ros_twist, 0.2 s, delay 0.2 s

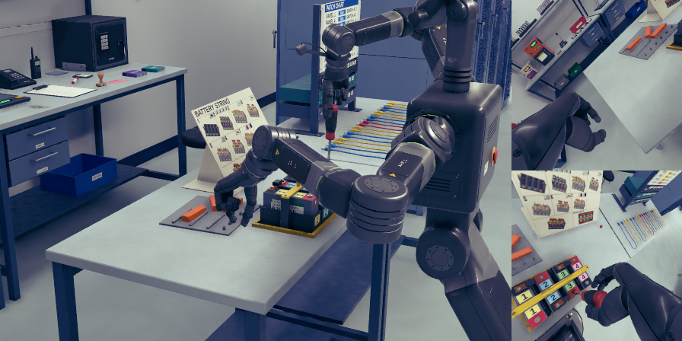R 382 -227 308, -12 29 -95, 38 -87 -31, 33, tips 16 23 124, 24 70 125, 6 72 125, -10 43 56, -22 41 51. L 366 371 201, 0 0 -100, -99 17 0, 6, tips 16 -32 124, 16 -62 126, 6 -43 74, -10 -40 66, -22 -39 59. Base. Camera -306 1658 792, 42 -85 -31, -90 -44 0

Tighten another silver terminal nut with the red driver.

right_twist: {linear: {x: 0.000, y: 0.008, z: 0.003}, angular: {x: 0.00, y: -0.01, z: 2.07}}
right_gripper: {position: 0.038}
right_thumb: {thumb_x: 0.000, thumb_y: 0.000, thumb_z: 0.000}
right_index: {index_x: 0.000, index_y: 0.005, index_z: 0.000}
right_middle: {middle_x: 0.000, middle_y: 0.000, middle_z: 0.000}
right_ring: {ring_x: 0.001, ring_y: -0.012, ring_z: 0.014}
right_little: {little_x: -0.002, little_y: -0.005, little_z: 0.005}
left_twist: {linear: {x: 0.000, y: 0.000, z: 0.000}, angular: {x: 0.00, y: 0.00, z: 0.00}}
left_gripper: {position: 0.006}
left_thumb: {thumb_x: 0.000, thumb_y: 0.000, thumb_z: 0.000}
left_index: {index_x: 0.000, index_y: 0.000, index_z: 0.000}
left_middle: {middle_x: 0.000, middle_y: 0.000, middle_z: 0.000}
left_ring: {ring_x: 0.000, ring_y: 0.000, ring_z: 0.000}
left_little: {little_x: 0.000, little_y: 0.000, little_z: 0.000}
cmd_vel: {linear: {x: 0.000, y: 0.000}, angular: {z: 0.00}}
